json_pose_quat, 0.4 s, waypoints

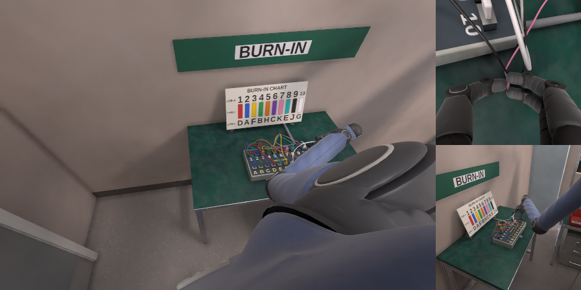R 389 -953 10, 38 7 -92, 67 -71 22, 0, tips 0 -14 160, 15 5 160, -15 7 159. Base. Head -35 50. Camera 117 -54 955, 52 -36 -77, -57 -82 0
{"arm": {"position": [0.389, -0.953, 0.010], "rotation": [0.039, 0.905, 0.377, 0.192], "gripper": 0.000, "thumb": [0.000, -0.014, 0.160], "index": [0.015, 0.005, 0.160], "middle": [-0.015, 0.007, 0.159]}, "base": [0.000, 0.000, 0.000], "head": [-0.610, 0.874]}

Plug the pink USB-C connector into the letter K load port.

{"arm": {"position": [0.384, -0.955, 0.010], "rotation": [0.046, 0.920, 0.339, 0.190], "thumb": [0.000, -0.005, 0.155], "index": [0.015, 0.001, 0.157], "middle": [-0.015, 0.002, 0.157]}, "head": [-0.607, 0.873]}
